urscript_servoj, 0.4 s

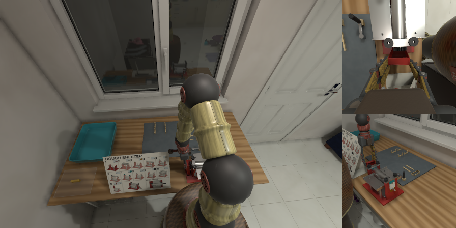R joints 14 13 43 116 -28 13 126, 353 -111 160, -10 -9 -99, -92 38 6, 61. Torso joints 383. Base. Camera 47 155 1094, 60 -31 -74, -46 -89 0
servoj([0.2492, 0.2331, 0.7533, 2.0230, -0.4933, 0.2274, 2.1938])
rq_move(138)
set_torso([0.383])
set_base([0.000, 0.000, 0.0000])

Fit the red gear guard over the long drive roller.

servoj([0.3814, 0.3958, 0.4809, 2.2437, -0.2803, 0.0281, 1.8525])
rq_move(155)
set_base([0.000, 0.000, 0.0001])
